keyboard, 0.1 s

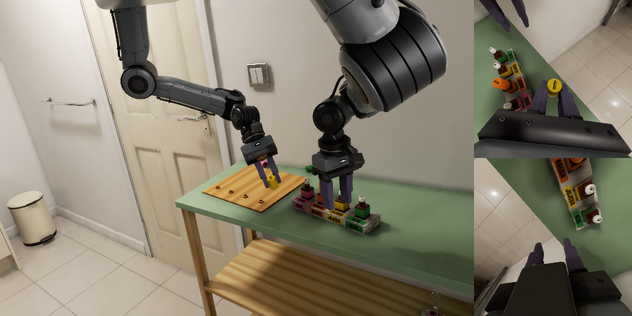R 178 415 720, 0 100 0, 91 0 42, 42. L 38 417 874, 24 75 -62, -97 23 -10, 24. Base. Camera 538, -5 36 93, 99 14 0

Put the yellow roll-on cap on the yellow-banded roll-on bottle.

R> q12 L> d20 s4 k1 q4 j2 x24
